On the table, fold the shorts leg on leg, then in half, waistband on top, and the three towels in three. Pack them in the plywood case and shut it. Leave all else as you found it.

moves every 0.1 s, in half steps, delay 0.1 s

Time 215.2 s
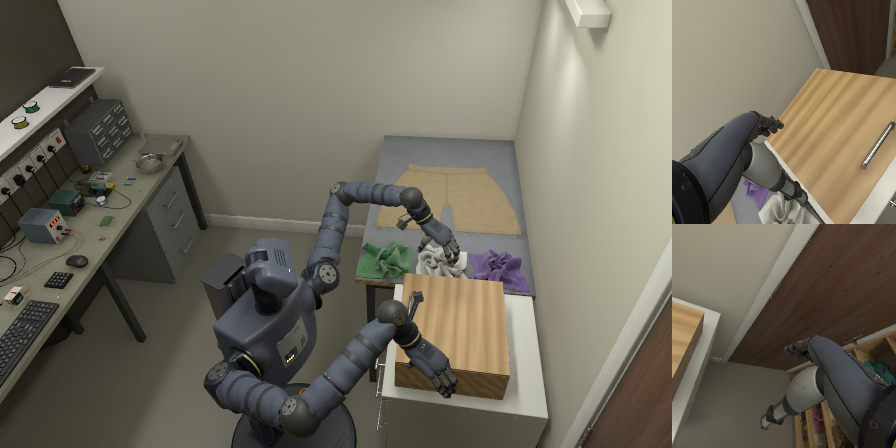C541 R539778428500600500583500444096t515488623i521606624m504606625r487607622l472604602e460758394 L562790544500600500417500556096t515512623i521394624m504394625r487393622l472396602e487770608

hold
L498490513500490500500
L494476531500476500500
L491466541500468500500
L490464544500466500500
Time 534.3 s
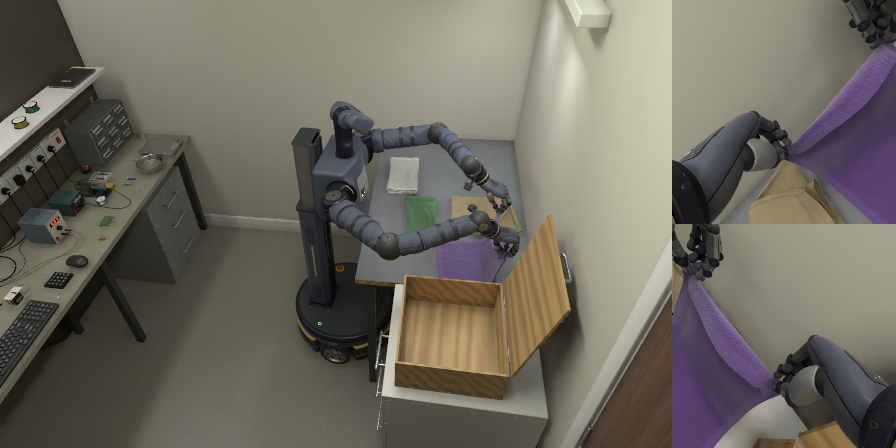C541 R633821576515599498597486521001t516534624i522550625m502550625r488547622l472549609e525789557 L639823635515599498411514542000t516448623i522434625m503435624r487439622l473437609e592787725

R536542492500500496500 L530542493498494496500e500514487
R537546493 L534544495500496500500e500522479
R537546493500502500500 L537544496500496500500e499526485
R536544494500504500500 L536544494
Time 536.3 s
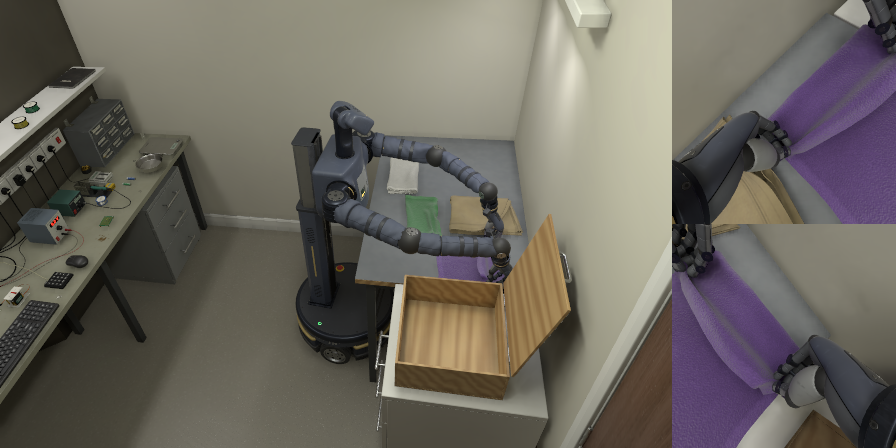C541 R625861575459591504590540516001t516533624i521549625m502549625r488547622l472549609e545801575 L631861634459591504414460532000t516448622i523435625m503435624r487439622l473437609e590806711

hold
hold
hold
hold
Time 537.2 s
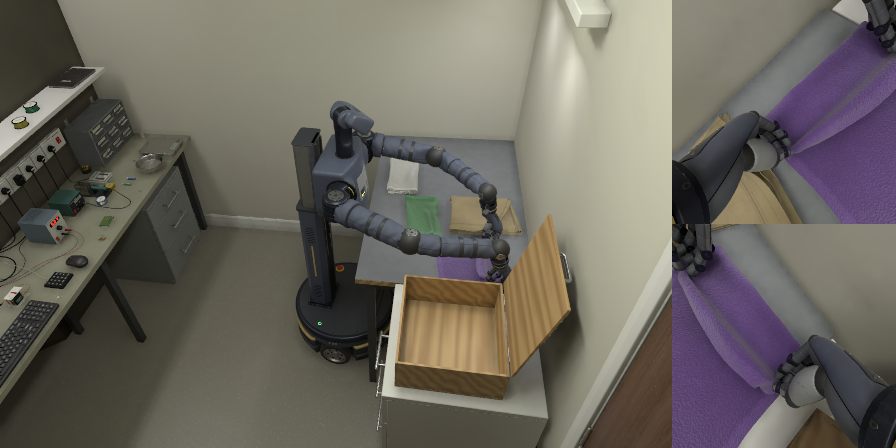C541 R624862575458591504590541516002t516534624i521551625m504551625r487553623l471554610e545801575 L631862635458591504415459532000t515449622i523435625m504435624r487436622l473434609e590807711

Rt499481501i500519499m501515499r502511498l501512499 Lt500530501i499489500r500493500l500493500
Rt500491500i500511499m501510499r501507498l501507499 Lt499516500i500495500m500496500
Ri500504499m500506500 Lt499506500i500499500
R501500502i500501500m500504501 Lm500497500
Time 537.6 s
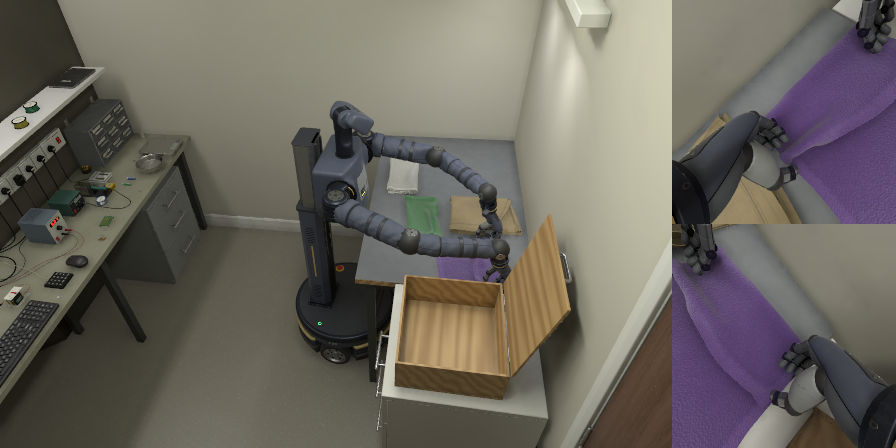C541 R624862575458591504590541516038t515519624i521573625m504571624r488573622l472574610e545801575 L630862635458591504415459532039t515480624i521426625m504427625r487426622l472423609e590807711

Rm500503501
R501500502
Rm500503501 Lm500498501
L500500500
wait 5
Rm500502501
Lm501499500
hold
Rm500501500 Lm500499501
hold
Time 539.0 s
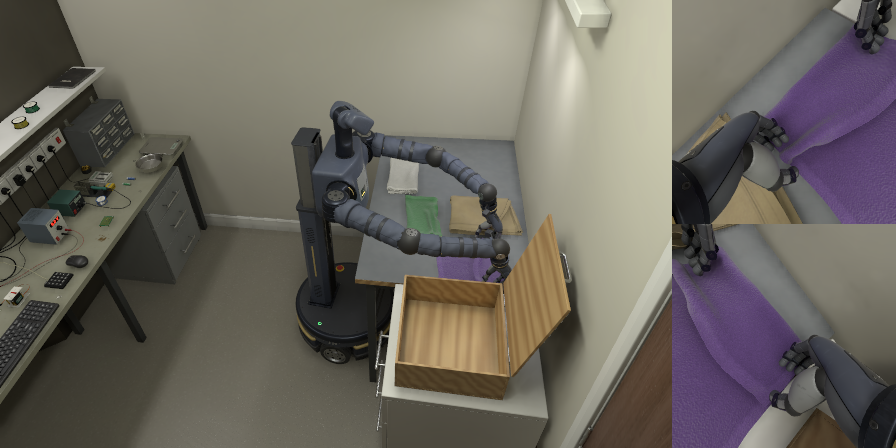C541 R624862575458591504590541516040t515519624i521574625m504574625r487575621l472576609e545801575 L631862635458591504415459532040t515481624i521426625m504426626r487425622l472423609e590807711

hold
R503494501499500498500 L502492499499500498500
R504484500499500494500 L504484500499500494500
R509474500499500489500 L507476501499500489500m500499500
R511470499500500487500m500499500 L511470499500500487500m500501499
R513470500500500484500 L514468497498500483500
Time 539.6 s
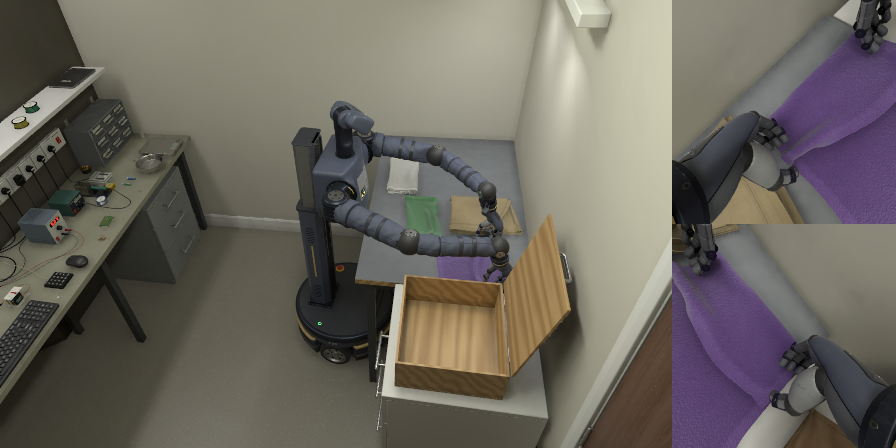C541 R626858575463593503592536516040t515519624i521574625m504575626r487575621l472576609e542799572 L632858634463593503412464532040t515481624i521426625m504425626r487425622l472423609e590804713

R514472501499500482500 L516472496498500483500
R515478503499500485500 L516480496499500485500
R513484502499500489500 L513484495499500489500
R507492501499500494500 L506492499499500494500
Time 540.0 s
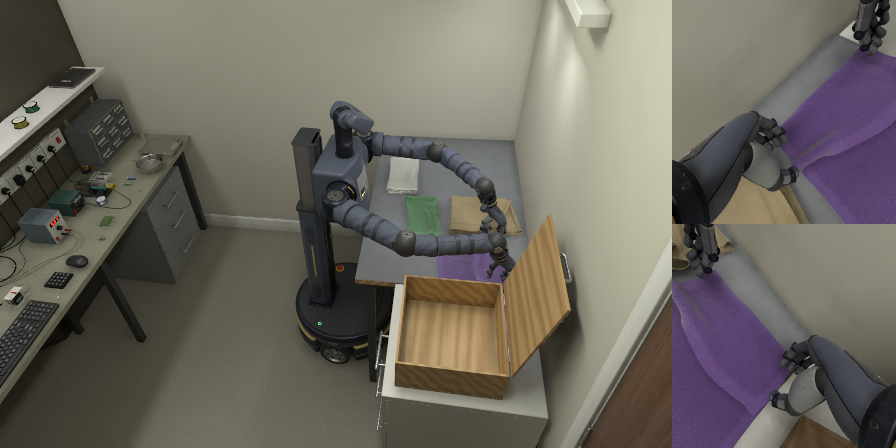C541 R629853576473596503595526516040t515519624i521574625m504574626r487575621l472576609e540798569 L635853634473596502409474533040t515481624i521426625m504426625r487425622l472423609e591802714

hold
hold
hold
L500500500
hold
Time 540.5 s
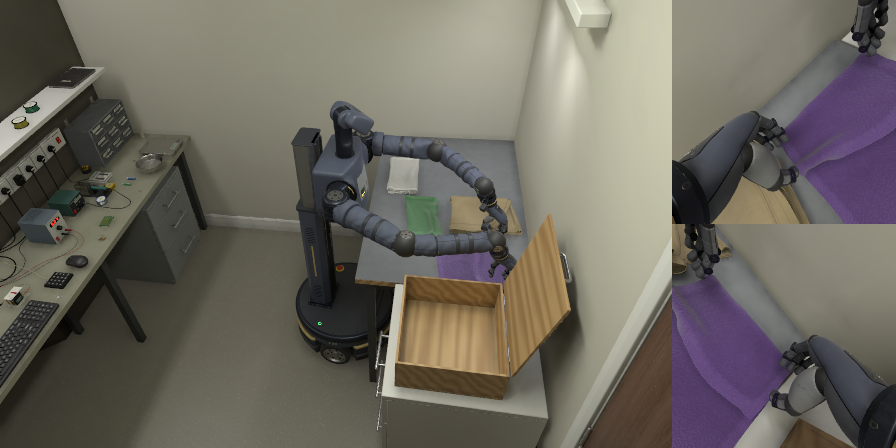C541 R630852576476597502596523515040t515519624i521574625m504574626r487575621l472576609e540798569 L636852633476597502408477533040t515481624i521426625m504426625r487425622l472423609e591802714

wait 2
R509502500498502496500 L510502497500500496500
R520506498498504492500 L521506493500500491500
R529512498497506486500 L532512487500502487500
R533518498497508481500 L535518485500502484500
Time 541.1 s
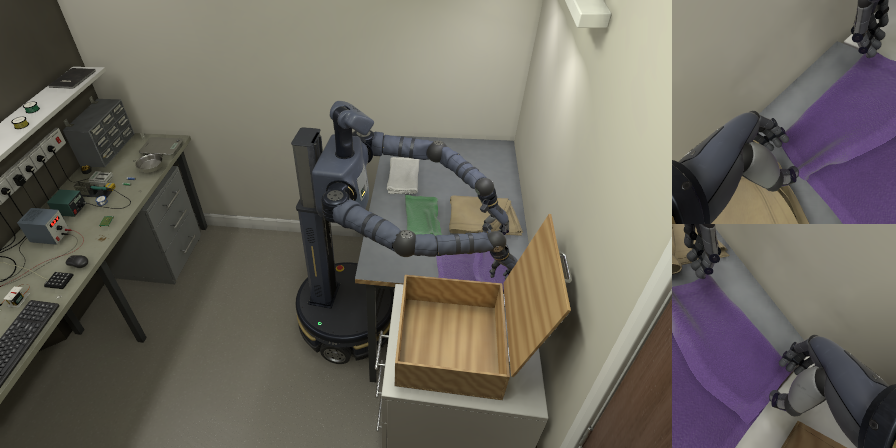C541 R633853575480598502597520513040t515519624i521574625m504574626r487575621l472576609e540799570 L640853632480598502408481533040t515481624i521426625m504426625r487425622l472423609e590802712

R529524498497510481500 L530522488501502481500e495504487
R520528498496508484500 L523526492499502482500e499504494
R512532498497504490500 L516532496498502488500
R511538499 L511538499500500496500
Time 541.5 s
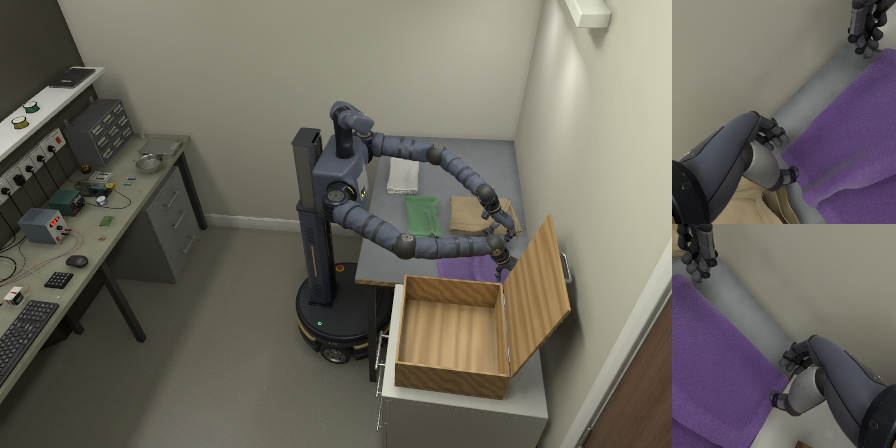C541 R639858575491600500599509508040t515519624i521574625m504574626r487575621l472576609e540802569 L646858630491600503407491534040t515481624i521426625m504426625r487425622l472423609e590803710

R507536501e506512511 L506536499
R503526501 L502528499
R500514500 L500514500
hold
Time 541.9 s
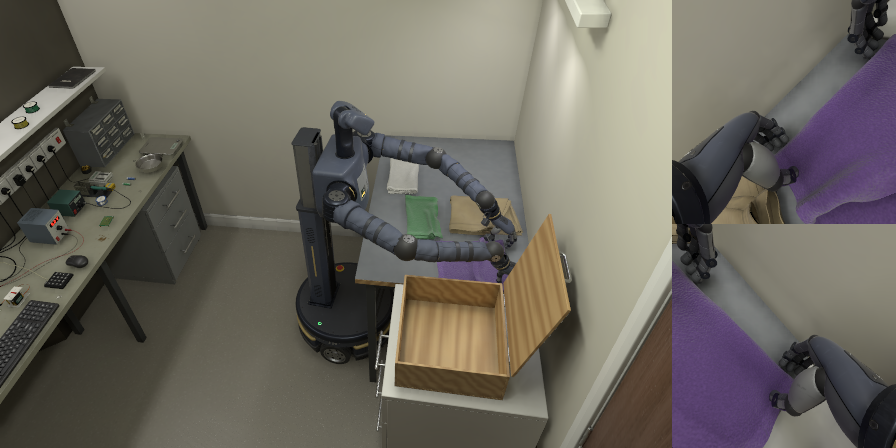C541 R640865575493600500599507507040t515519624i521574625m504574626r487575621l472576609e541805571 L647865630493600503406493534040t515481624i521426625m504426625r487425622l472423609e589807708

Rt500500501
hold
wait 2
Rt500506500i500496500m500495500r500495500l500496500 Lt500495500i500504500m500505500r500506500l500505500
hold
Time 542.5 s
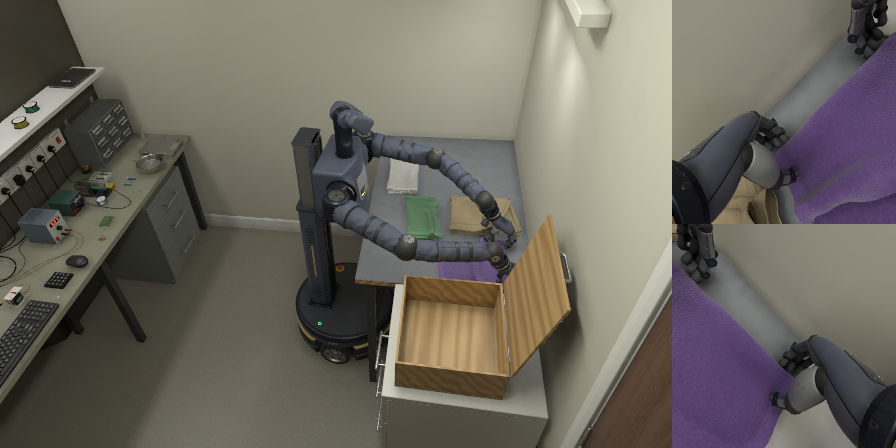C541 R640865575493600500599507507039t515520625i521574625m504574626r487575621l472576609e541805571 L647865630493600503406493534039t515480624i521426625m504426625r487426622l472423609e589807708

Ri500496501m500494500r500495500l500496500 Li500504500m500505500r500506500l500505500
Rt500507500i500496501m500494500r500495500l500495500 Lt500495500i500504500m500505500r500506500l500505500
Ri500495500m500494500r500495500l500495500 Li500504500m500505500r500506500l500505500
R502502499t500508499i500493499m500494499r500495500l500495500 Lt500495500i500504500m500505500r500506500l500505500
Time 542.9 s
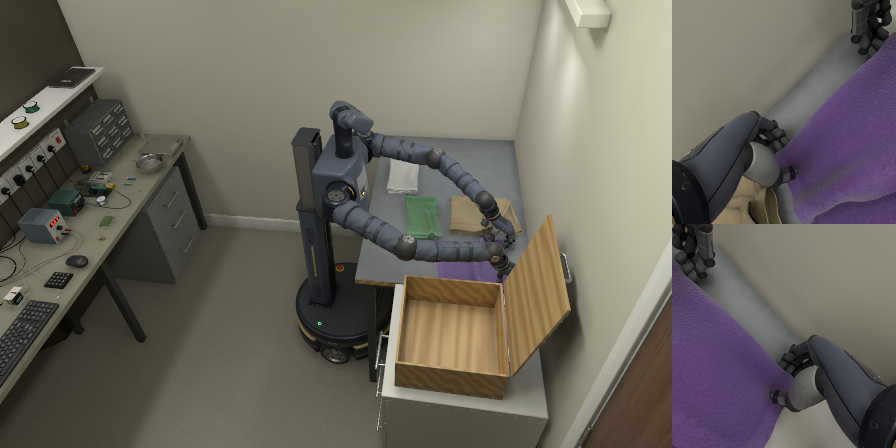C541 R640865575493600500599507507028t515523625i521567626m504565626r487566621l472569609e541805571 L647865630493600503406493534028t515476625i521432625m504434625r487435622l472432609e589807708

Rt500503499i500493500m500494500r500495500l500494500 Lt500494500i500504500m500505500r500506500l500505500
Ri500495500m500495500r500495500l500494500 Lt500494500i500505500m500505500r500506500l500506500
Ri500495500m500495500r500495500l500494500 Lt500493500i500505500m500505500r500506500l500506500
Ri500494500m500495500r500495500l500494500 Lt500492499i500505500m500506500r500506500l500506500
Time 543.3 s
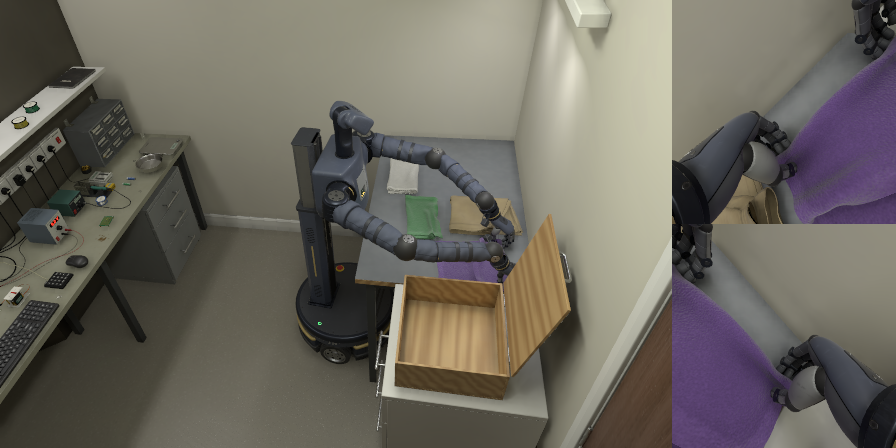C541 R640865575493600500599507507020t515524625i521560626m504558625r487560621l472562609e541805571 L647865630493600502406493534020t515473625i521437626m504439626r487443622l472439609e589807708

Ri500494500m500495500r500495500l500494500 Lt500491499i500506500m500506499r500506499l500506500
Ri500494500m500495500r500495500l500494500 Lt500491499i500506500m500507499r500507499l500506500
Ri500493500m500494500r500495500l500494500 Lt500493499i500507499m500507499r500506500l500506500
Ri500493499m500494500r500495500l500494500 Lt499493499i500508499m500507499r500505500l500506500
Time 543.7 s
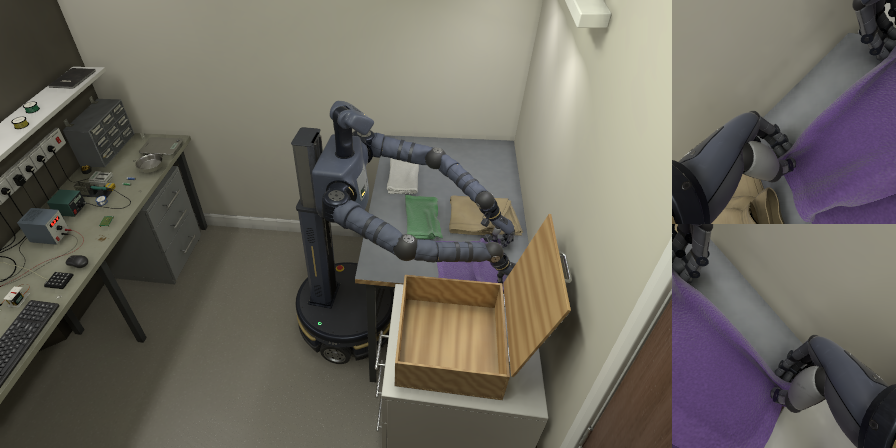C541 R640865575493600500599507507015t514524625i521555626m504553626r487555622l472555610e541805571 L648865630494600502406493534009t516467625i521441626m504443626r487449622l472445610e589807708

Ri500493498m500494499r500495500l500495500 Lt499493499i500507499m500507499l500505500
Rt502520496i499491497m501495497r500495500 Lt499497499i500507499m500507499
Rt504535489i498484493m501491495 Lt499498499m500508499
Rt505542481i497480489m501489493 Lt500483494i500510496m501506496
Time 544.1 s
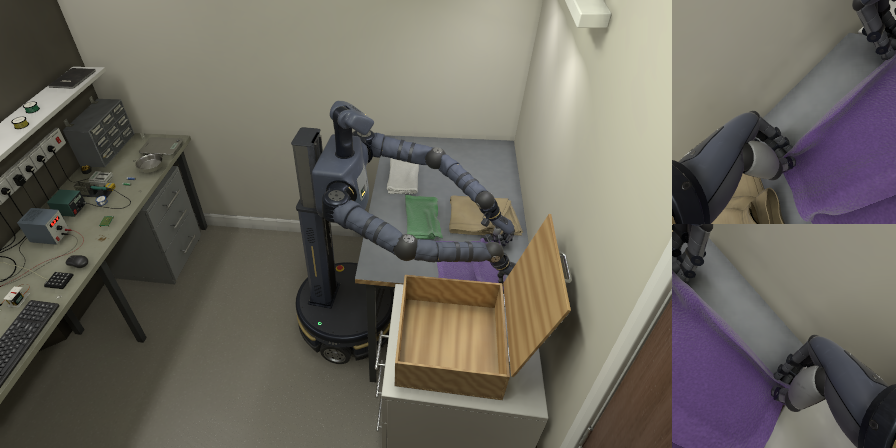C541 R640865575493600500599507507003t515531624i521548625m504549626r487548622l472549610e541805571 L648865630494600502406493534004t516466625i521446626m503448627r487453622l472451610e589807708

Rt505539481i498479489m501488493 Lt502468486i499517492m501509494
Rm501487493 Lt504457478i498522489m502511492
Rt505538482
Rt505538481i497478488 Lt503461479i495520490
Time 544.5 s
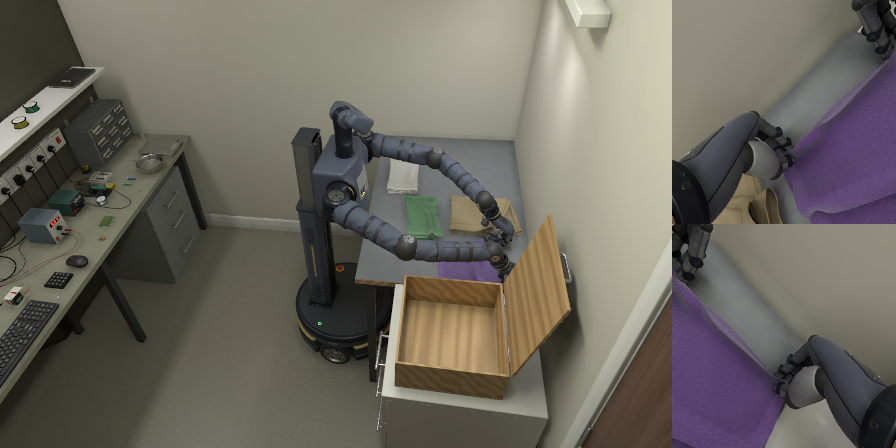C541 R640865575493600500599507507001t515533624i521549625m503549626r487547622l472549610e541805571 L647865630493600502406493534000t517461624i523448626m506448626r487453622l472451610e589807708

Rt505539481 Lt503463479i497522489
Lm497513493
Li497523489
hold
hold
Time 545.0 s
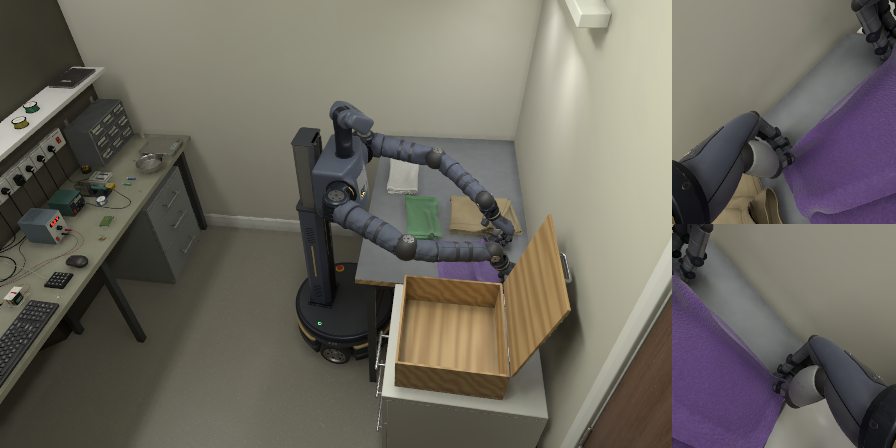C541 R640865575493600500599507507000t515533624i522549625m502549626r487547622l472549610e541805571 L647865630493600502406493535000t517460624i521446626m505448626r487453622l472451610e589807708

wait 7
R504494498 L503494501
R511486499499502498500 L510486501499500498500
R527486504500502491500 L526486506498500492500
R537490509501500486500 L539490513495500487500
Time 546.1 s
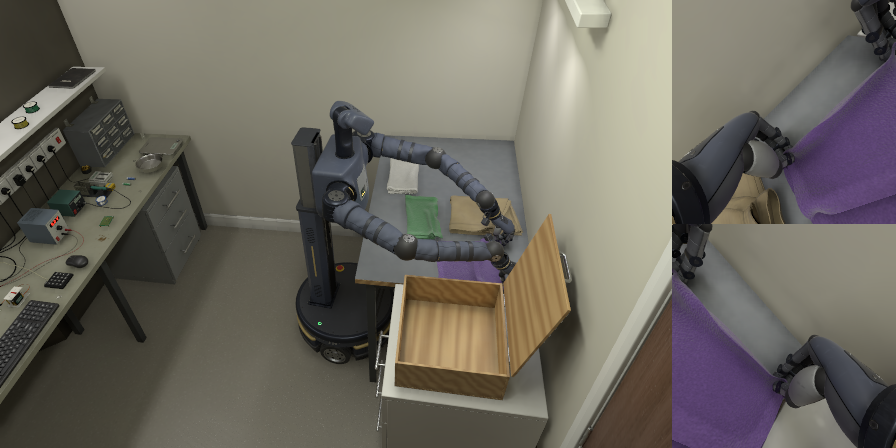C541 R641864575493600500600507506000t516534624i522549625m502549626r487547622l472549610e542804571 L648864630494600502406493535000t517460624i521446626m504448626r487453622l472451610e589806708

R531490511500498488500 L534490511496500489500
R517486507500500491500 L518488508496500493500
R499476503501500497500 L498476505497500499500
R485468501500500504500 L481468503500500504500
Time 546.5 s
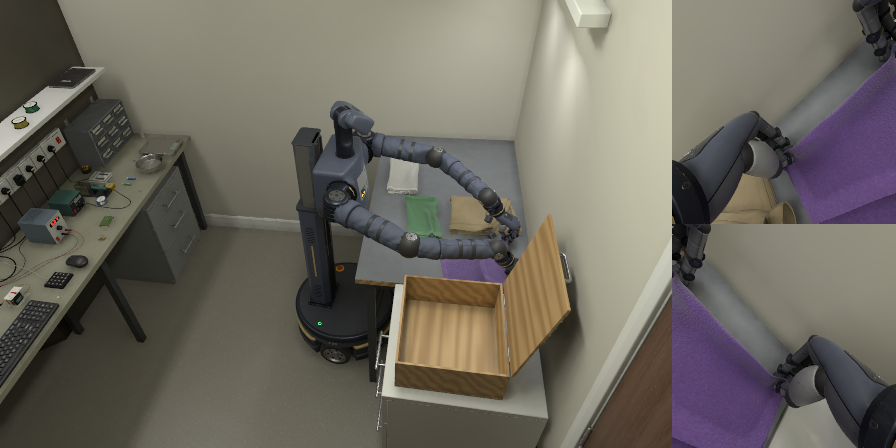C541 R647861577502600500600498507000t516534624i522549625m502549626r487547622l472549610e543804573 L655861632501600499406502535000t517460624i522446626m504448626r487453622l472451610e590805711

R476460502499500507500 L471460502502500508500
R469460501500500509500 L465460503502500508500
R467458502502500508500 L463458504502500508500
R467460502502500508500e479470475 L463460504502500508500
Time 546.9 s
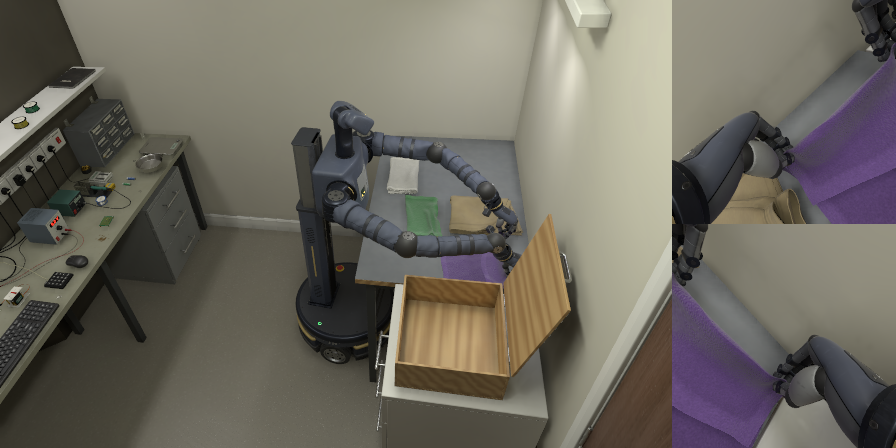C541 R643854577497600500600503507000t516534624i522549625m502549626r487547622l472549610e541800570 L649854632497600500406497535000t517460624i522446626m504448626r487453622l472451610e591802713

R467462502 L465464503
R468466504500500504500 L467466502502500504500
R465470503 L466470505
R465470503 L466470505
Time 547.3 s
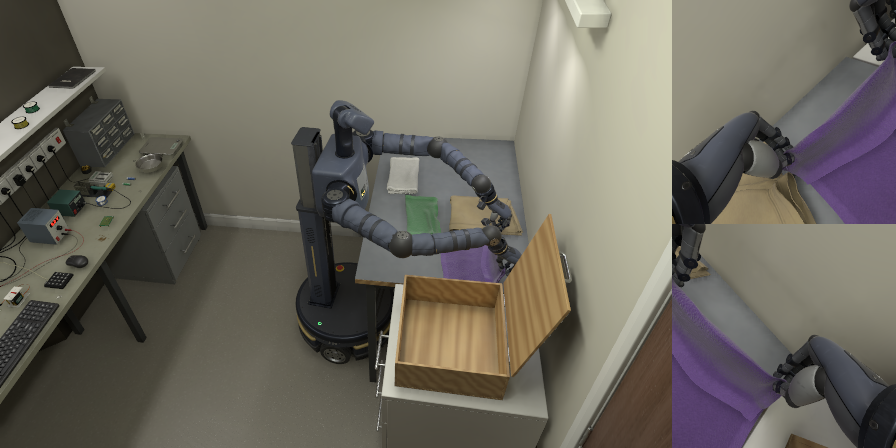C541 R635846578493600501600507506000t516534624i522549625m502549626r487547622l472549610e536795565 L641846633493600501406493535000t517460624i522446626m504448626r487453622l472451610e592798716

R463472504 L464470506499500503500
R464470506501500502500 L463472504e502480512
R471476505 L471478505e501480511
R479484503e485486490 L480484504
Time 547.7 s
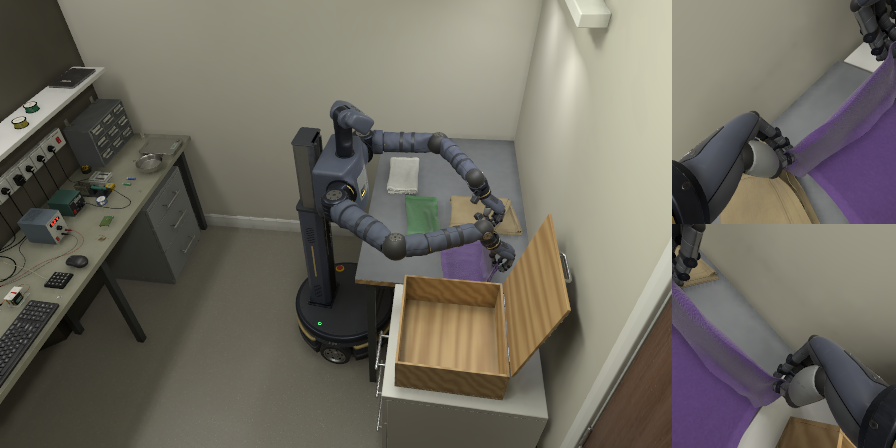C541 R628839578492600501600508506000t516534624i522549625m502549626r487547622l472549610e529792560 L634839634492600501407492535000t517460624i522446626m504448626r487453622l472451610e592794720

R489492501 L489492501
hold
hold
hold
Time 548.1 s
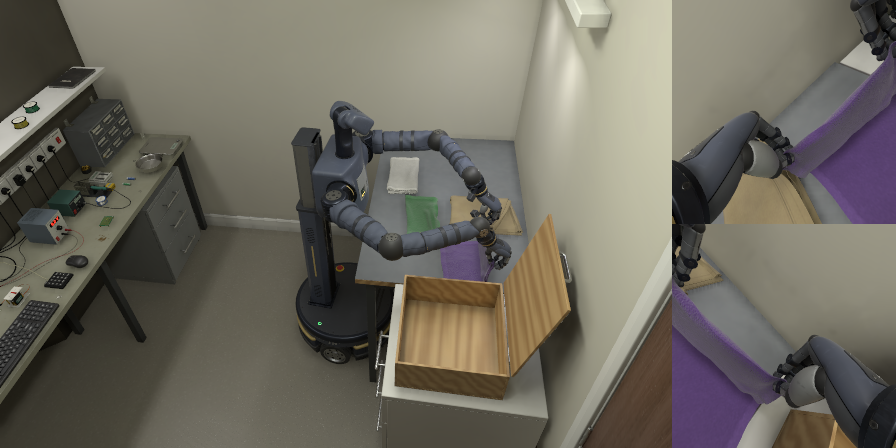C541 R625837579492600501599508506000t516534624i522549625m502549626r487547622l472549610e527790558 L631837634492600501407492535000t517460624i522446626m504448626r487453622l472451610e592792721

hold
hold
R491504500498502496500 L489504501501500497500
R480510502498502492500 L477510503500502491500
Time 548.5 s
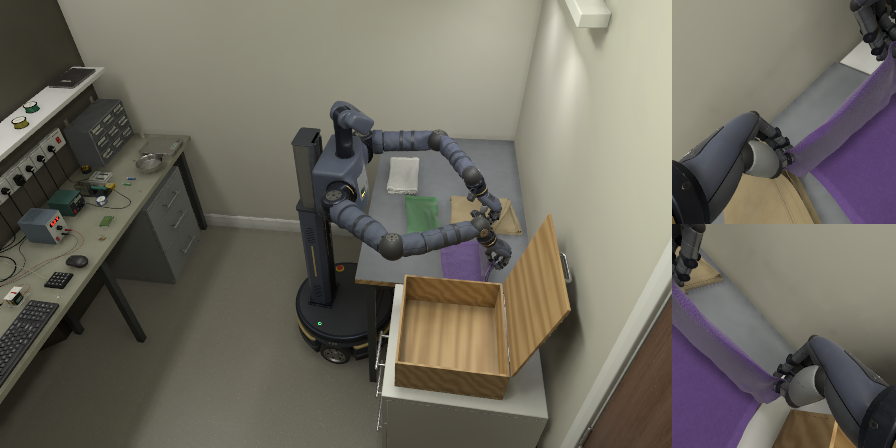C541 R625837579492600501599508506000t516534624i522549625m502549626r487547622l472549610e526790557 L631837634492600501407492535000t517460624i522446626m504448626r487453622l472451610e592792721

R467516502500504487500 L463516504500506487500
R458522502500506484500 L455520504498508483500
R455524502499508482500 L450524504498506483500
R456526503498508480500 L450526504499506482500
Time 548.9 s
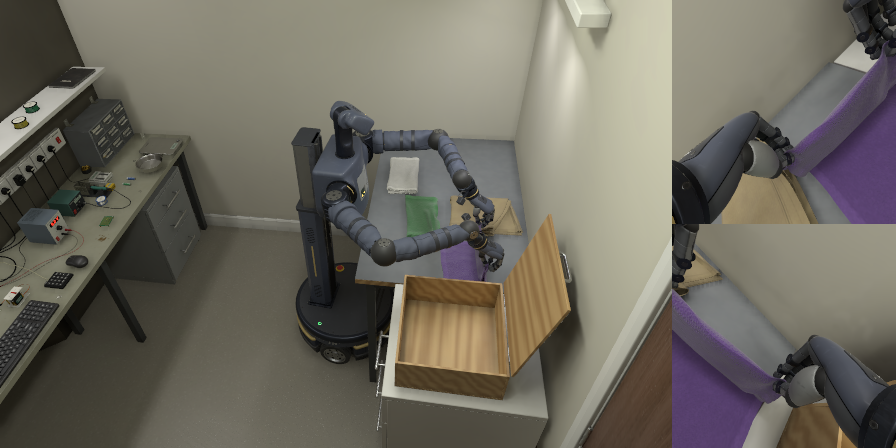C541 R619841579501600500600499503000t516534624i522549625m502549626r487547622l472549610e518792552 L624841634501600500408501538000t517460624i522446626m504448626r487453622l472451610e593794725

R455528506499508482500 L450528504499508482500
R455530504499508482500 L453528505499508482500e501508506
R456530503499508482500 L455530504499508482500e501508502
R456532503500506484500 L455532504500508484500e501512497
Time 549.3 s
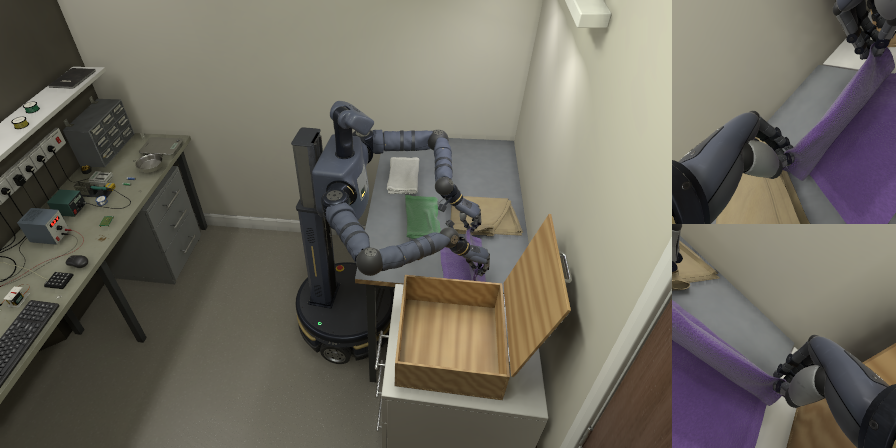C541 R610847580515599499599485497000t516534624i522549625m502549626r487547622l472549610e506796547 L614846635515599499411514543000t517460624i522446626m504448626r487453622l472451610e593796728

R456534503501508486500e453520489 L455534504501508486500e499518494
R456532503500508484500e454516491 L456534503501508486500e499518494
R455530504500508484500 L455532504500508484500
R453530505501506486500 L455530504500506484500
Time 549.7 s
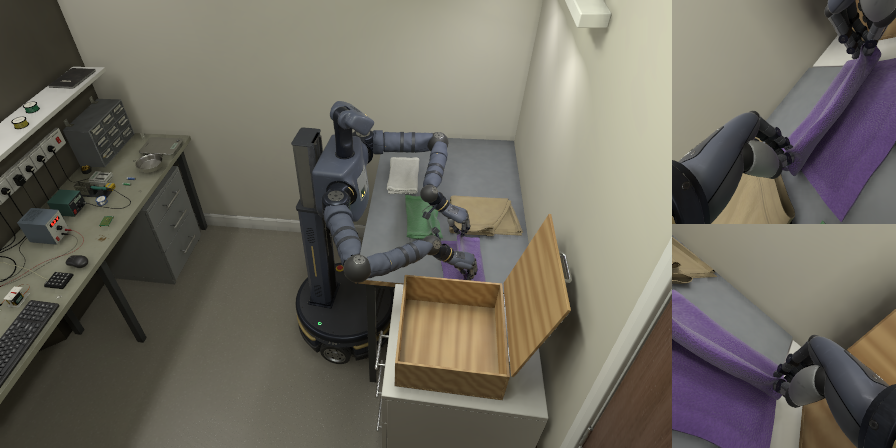C541 R601854581527596498596473491000t516535624i522550626m502549626r487547622l472549610e495800544 L605853636526596498416524548000t517460624i522446626m504448626r487453622l472451610e593800727

R452528503501506486500 L452528503501506486500
R454524502501506486500 L455524504502506487500e496510475
R462520502500506488500 L462520505503506489500
R471514502500504491500 L471512502502504492500
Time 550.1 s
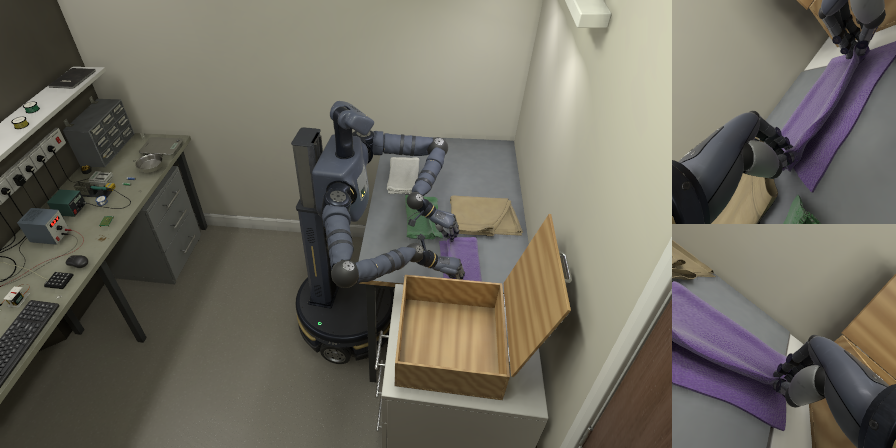C541 R591859581537593498592463486000t515535624i522550626m502549626r487547622l472549610e484805543 L595859637537593497421533552000t517459624i522446626m504448626r487453622l472451610e592803723

R485506501 L485508501500502496500
hold
hold
hold
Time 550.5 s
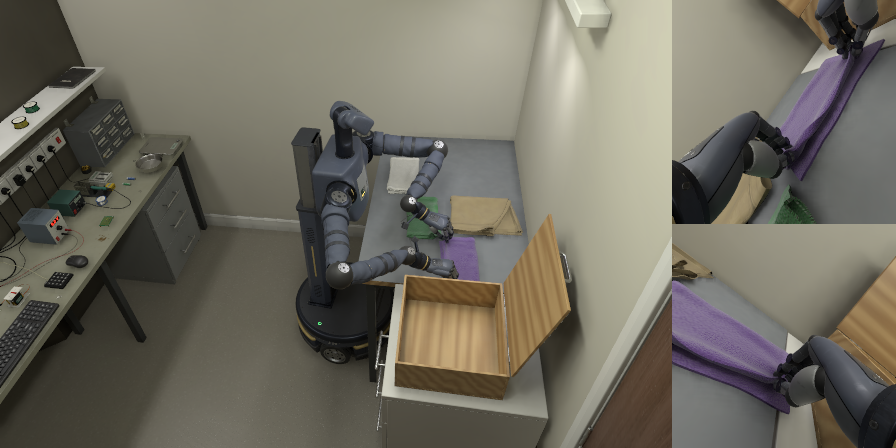C541 R587861582541591497590459485000t515535624i522550626m502549626r487547622l472549610e481806543 L592861637540591497424536554000t517459624i522446626m504448626r487453622l472451610e592805720

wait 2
R495502498500502500500 L495502498
R488504495502504499500 L486504496
R483506493503504501500 L484504495
R484504495503504501500 L484504495
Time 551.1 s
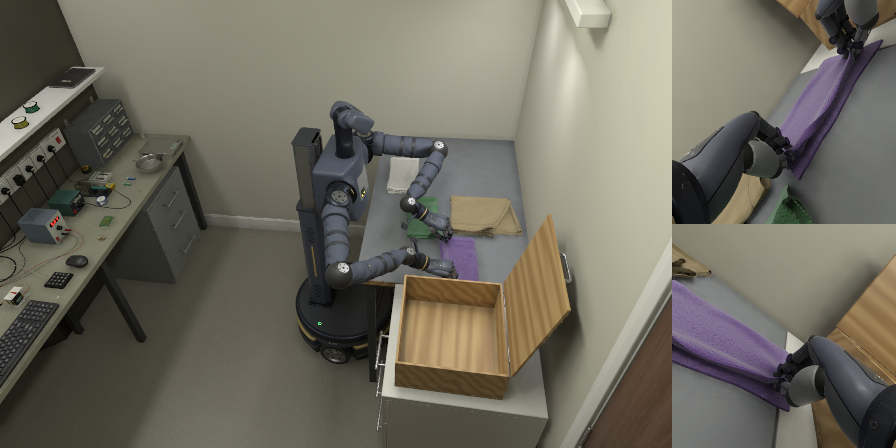C541 R586862581541591497590459483000t515535624i522550626m502549626r487547622l472549610e480806543 L590862637540591497424536554000t517459624i522446626m504448626r487453622l472451610e592805719

hold
R497500499
hold
L500500500
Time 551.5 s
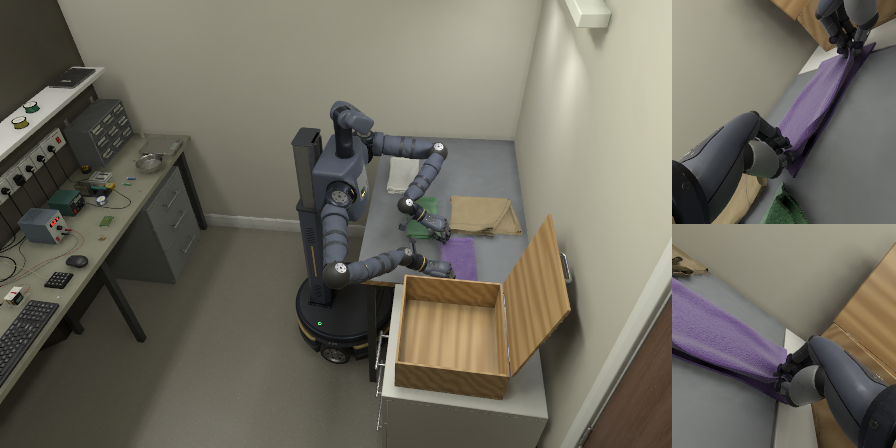C541 R584862580540591497590460481000t515535624i522550626m502549626r487547622l472549610e478805543 L588862636540591497424536554000t517459624i522446626m504448626r487453622l472451610e591806718

Rt504536482i496477488 Lt503465481
Rt503526489i497486494m502495496r500506501l499505500 Lt502476488i498515493m500505496r500494501l499495500
Rt501504498i499507500m501510499r500514501l498514501 Lt499499498i499497498m500491499r500486501l498485501
Rt500488501i501518500m501518499r500522500l500521500 Lt498516501i500485499m500485500r500479500l499479500
Rt502485501i503519500m501515499 Lt498520501i500485499m501486499r500485500
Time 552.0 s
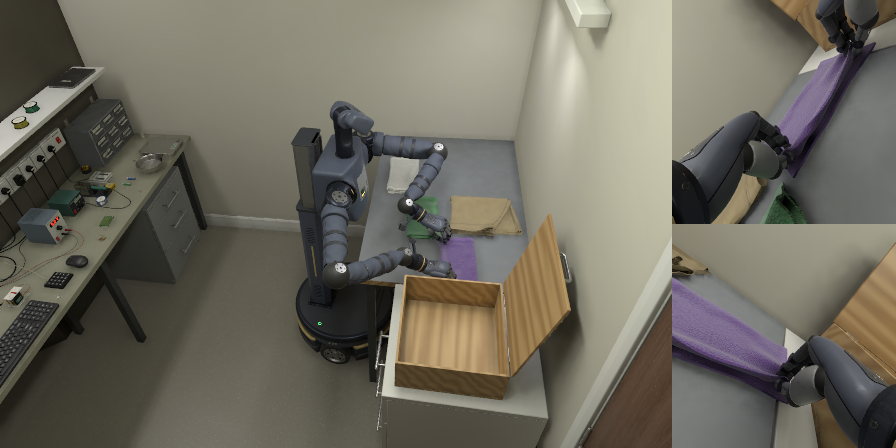C541 R584862580540591497590460481004t514536623i519555626m503556626r487557622l471558610e478805543 L588862636540591497424536554002t516460623i521442626m504443625r487443622l471441610e591806718

Rt501485502i502516499m501514500r500510499l501508499 Lt499519501i500487500m501487500r501491499l501492499
Rt500494500i501506499m501507500l501505499 Lt500507500i500495500m500494500r501495500l501495499
Rt500499500i500501500m500503500 Li500499500
Ri500499500r500501500 Lt500499500i500501500r500498500
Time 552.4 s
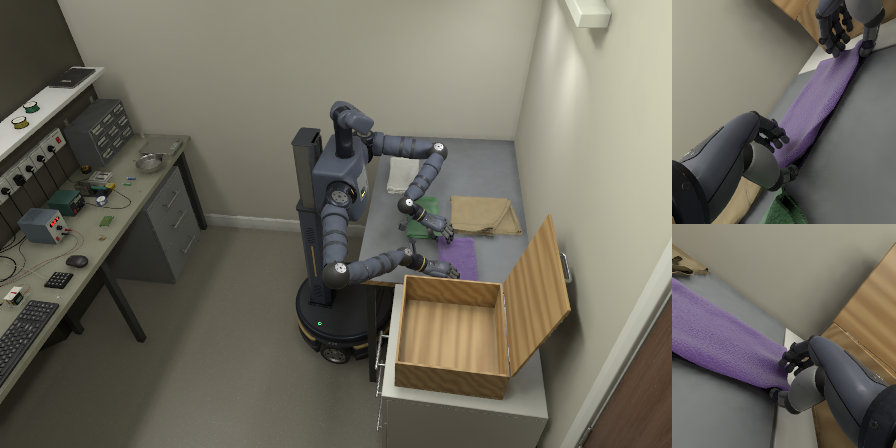C541 R584862580540591497590460481035t515522624i521572625m504572625r487571621l473573609e478805543 L588862636540591497424536554035t515478624i521428625m504429625r488429622l472427609e591806718

Rt500501500
Ri500499500 Li500501500
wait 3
R492496502499500503500t500497500i500503500m500503500r500503500l500503500 L491496500500500504500t500502500i500497500m500497500r500497500l500497500
R485492501500500509500 L485492501500500509500
R486484499501500515500m500502500 L485484501500500513500t500502500
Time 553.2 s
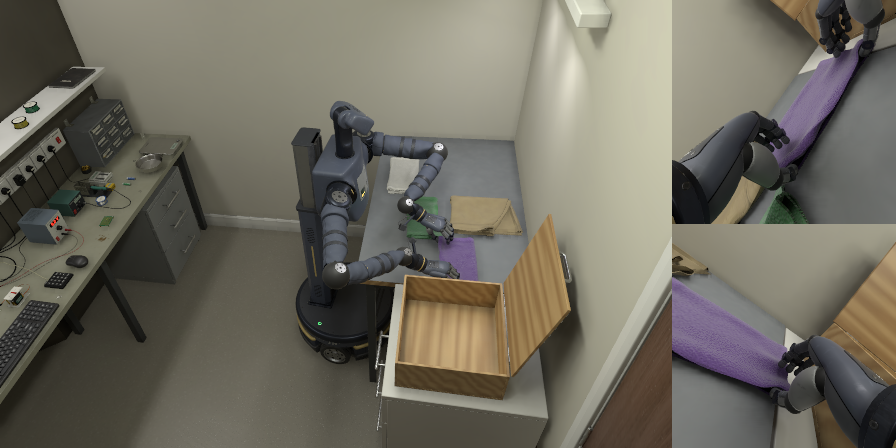C541 R584862581540592497590460481035t515522624i521572625m504572625r487572621l473574609e478805543 L588862636539592497423535554035t515478624i521428625m504428625r488428622l472426609e591806718

R490478499501498518500 L490478503502500517500
R496472500500496521500 L495472503503500521500
R499468498500494521500 L499468503503500521500e506476519
R502462499500494521500e515482499 L503462501503500521500
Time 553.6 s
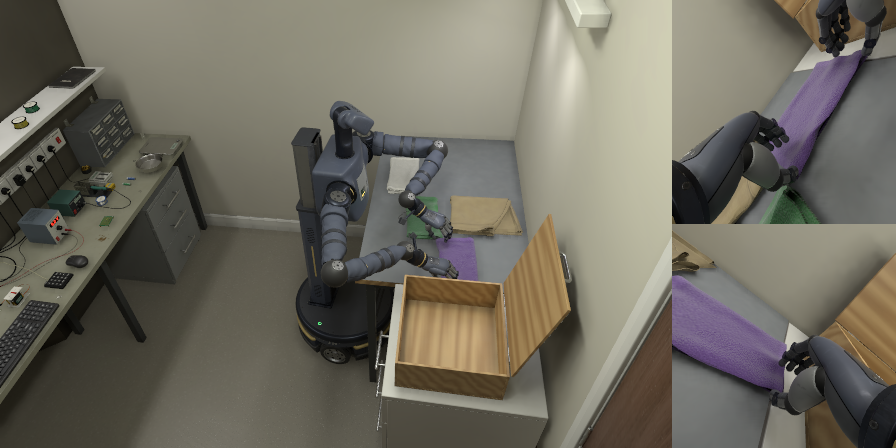C541 R581857580526597498595474483039t515520624i521574625m504574625r487574621l473576609e478802543 L585857636525597498419522554039t515480624i521426625m504426625r488426622l472424609e592803721

R502460499501494522500 L503460501502500520500
R503464501501494518500 L503464501500500516500
R501474502500496513500 L501474502500500513500
R502484499 L503484501
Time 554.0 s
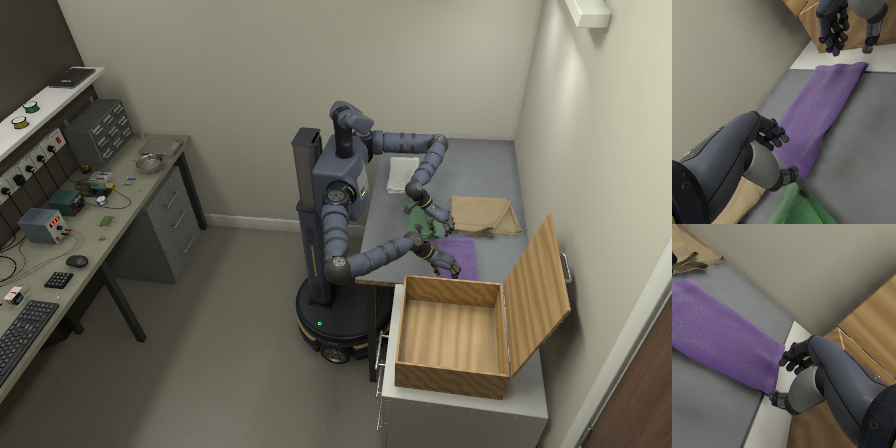C541 R581850580513599499598487487039t515520624i521574625m504574625r487574621l473576609e481799542 L585850637514599499417512555039t515480624i521426625m504426625r488426622l472424609e593799724

hold
hold
B500500501
B500500507
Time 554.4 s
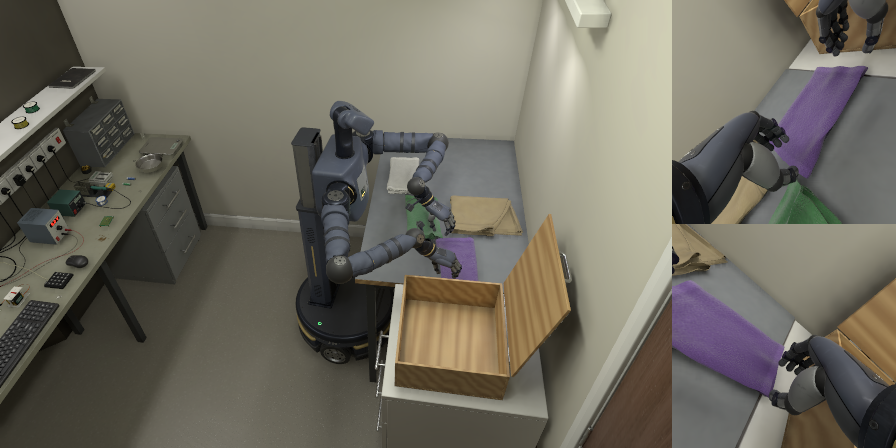C541 R581848580511599499599489487039t515520624i521574625m504574625r487574621l473576609e482798542 L585848637511599499417509555039t515480624i521426625m504426625r488426622l472424609e593798725

B500500518
B500500532
R502500504 B500500544
B500500554
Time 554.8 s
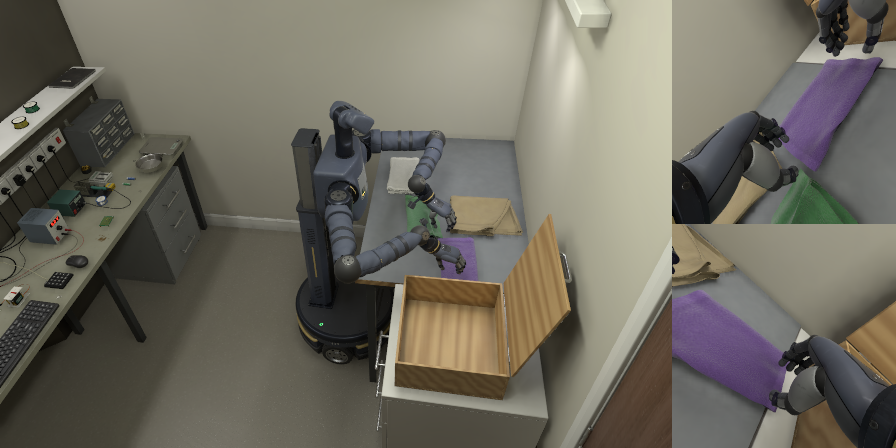C541 R587848587511599500599489494039t515520624i521574625m504574625r487574621l473576609e488798543 L588848644511599500413509549039t515480624i521426625m504426625r488426622l472424609e591798730

R502500504 L500500504 B500500563
B500500569
B500500574
B500500576
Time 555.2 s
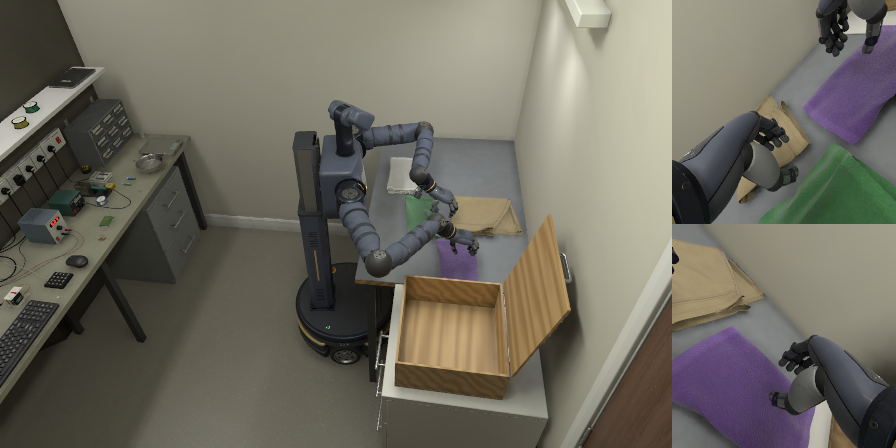C541 R606848614510599502598489516039t515520624i521574625m504574625r487574621l473576609e522798549 L594848669510599502405509529039t515480624i521426625m504426625r488426622l472424609e576798756

B500500576
B500500573
B500500568
B500500561
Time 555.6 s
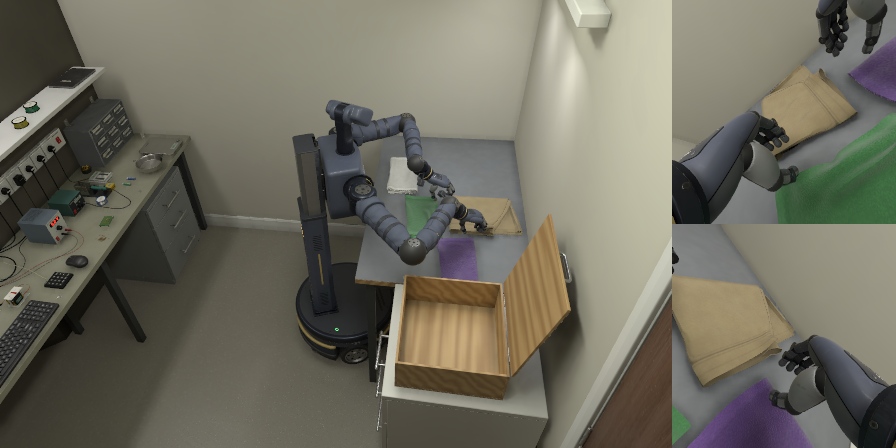C541 R618848641510599504593489535039t515520624i521574625m504574625r487575621l473576609e544798559 L595848692510599504401509509039t515480624i521426625m504426625r488426622l472424609e563798772

B500500553
B500500542
L501500497 B500500530
R498500496 B500500517
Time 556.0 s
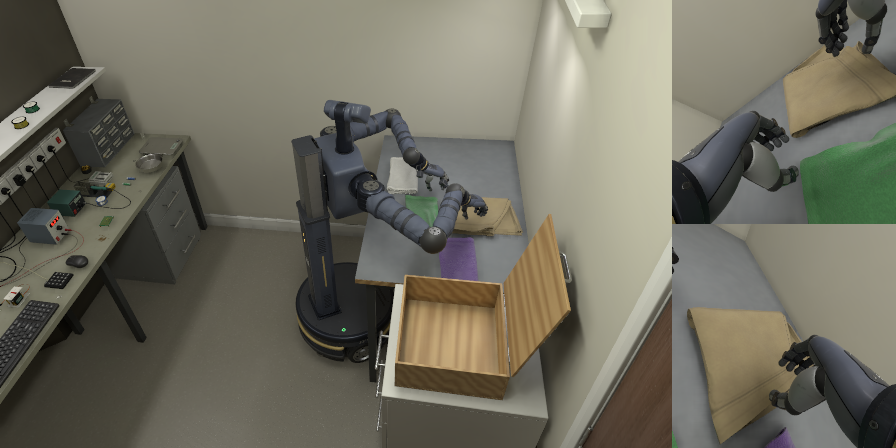C541 R622848662509599505587490548039t515520624i521574625m504574625r487574621l473576609e564798571 L592848710509599505401509495039t515480624i521426625m504426625r488426622l472424609e547798784

hold
R500500496
L499498498
hold
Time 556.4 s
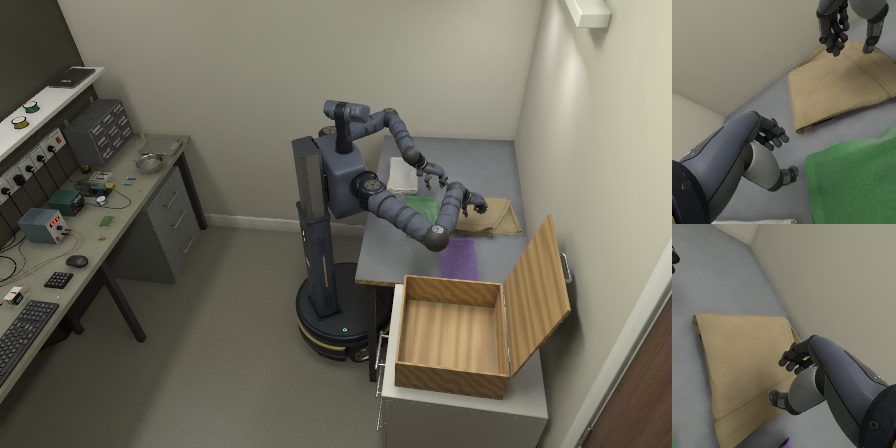C541 R623848664509599506586489550039t515520624i521574625m504574625r487574621l473576609e567798574 L592848711509599506401509493039t515480624i521426625m504426625r488426622l472424609e544799786

L500500500
hold
hold
R512498509498494501500t500497500i500502500m500502500r500502500l500503500 L508498498498494501500t500503500i500497500m500497500r500497500l500497500
R527496520496488502500t500489500i500511500m500511500r500511500l500511500 L516496496497486504500t500511500i500489500m500489500r500489500l500489500
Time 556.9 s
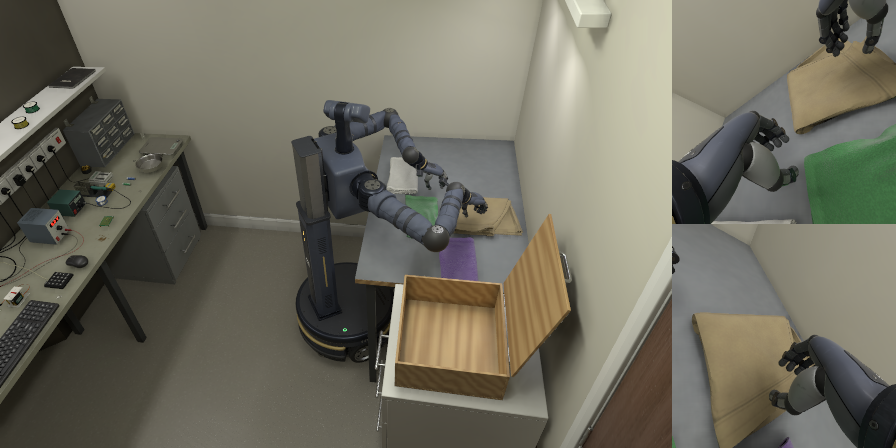C541 R623848664509599505585490551040t515519624i521574625m504575625r487575621l473577609e568798574 L592848711509599506401509491040t515481624i521425625m504425625r488425622l472423609e545799785

R544496531496482505500t500487500i500513500m500513500r500513500l500510501 L527496495497478506500t500513500i500488500m500488500r500487500l500488500
R557494537494478506500 L535496493495472507500i500491500
R560492540494476506500l500502500 L538494491494470506500
R560492543494474506500l500502499 L536494492494470506500
